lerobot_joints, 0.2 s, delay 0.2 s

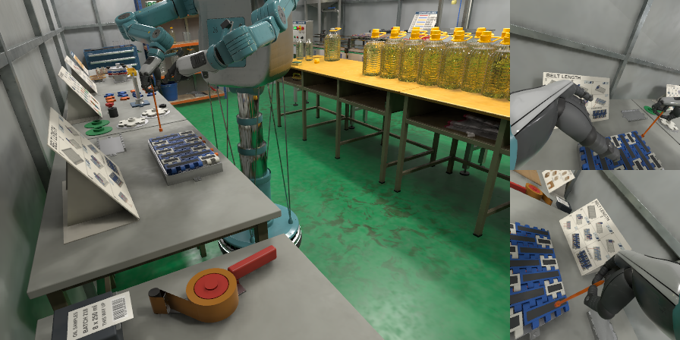R joints 74 43 -97 124 26 -76 85, 432 -133 1084, 8 -2 -100, 99 11 8, 0, tips 19 36 106, 19 53 107, 7 45 62. L joints 69 21 -12 20 84 -92 -26, 575 220 1189, -40 -73 -55, -86 50 -3, 72, tips 15 12 123, 15 -106 124, 6 -44 74. Torso joints 496. Base. Camera 1283 975 1365, -72 -54 -43, -57 82 -8
{"right_j1.pos": 74.0, "right_j2.pos": 43.1, "right_j3.pos": -97.5, "right_j4.pos": 124.2, "right_j5.pos": 26.3, "right_j6.pos": -76.3, "right_j7.pos": 85.1, "right_grip.pos": 0, "right_thumb_x.pos": 18.6, "right_thumb_y.pos": 35.8, "right_thumb_z.pos": 105.9, "right_index_x.pos": 19.0, "right_index_y.pos": 53.3, "right_index_z.pos": 107.0, "right_middle_x.pos": 6.7, "right_middle_y.pos": 45.5, "right_middle_z.pos": 62.3, "left_j1.pos": 69.1, "left_j2.pos": 20.6, "left_j3.pos": -12.3, "left_j4.pos": 20.2, "left_j5.pos": 84.5, "left_j6.pos": -91.6, "left_j7.pos": -25.7, "left_grip.pos": 75, "left_thumb_x.pos": 15.3, "left_thumb_y.pos": 12.1, "left_thumb_z.pos": 122.8, "left_index_x.pos": 15.3, "left_index_y.pos": -105.7, "left_index_z.pos": 123.6, "left_middle_x.pos": 6.0, "left_middle_y.pos": -43.7, "left_middle_z.pos": 74.3, "t1.pos": 496.5, "forward.pos": 0.0, "left.pos": 0.0, "turn_left.pos": 0.0}

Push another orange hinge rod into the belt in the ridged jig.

{"right_j1.pos": 79.9, "right_j2.pos": 57.7, "right_j3.pos": -98.7, "right_j4.pos": 125.8, "right_j5.pos": 33.8, "right_j6.pos": -60.4, "right_j7.pos": 69.7, "right_grip.pos": 0, "right_thumb_x.pos": 18.3, "right_thumb_y.pos": 39.0, "right_thumb_z.pos": 104.1, "right_index_x.pos": 19.6, "right_index_y.pos": 49.6, "right_index_z.pos": 105.2, "right_middle_x.pos": 6.7, "right_middle_y.pos": 45.5, "right_middle_z.pos": 62.2, "left_j1.pos": 69.2, "left_j2.pos": 20.6, "left_j3.pos": -12.3, "left_j4.pos": 20.4, "left_j5.pos": 84.5, "left_j6.pos": -91.7, "left_j7.pos": -25.5, "left_grip.pos": 75, "left_thumb_x.pos": 15.6, "left_thumb_y.pos": 11.9, "left_thumb_z.pos": 122.9, "left_index_x.pos": 15.2, "left_index_y.pos": -105.7, "left_index_z.pos": 123.6, "left_middle_x.pos": 6.0, "left_middle_y.pos": -43.2, "left_middle_z.pos": 74.6, "t1.pos": 495.4, "forward.pos": -0.1, "left.pos": 0.0, "turn_left.pos": 0.0}
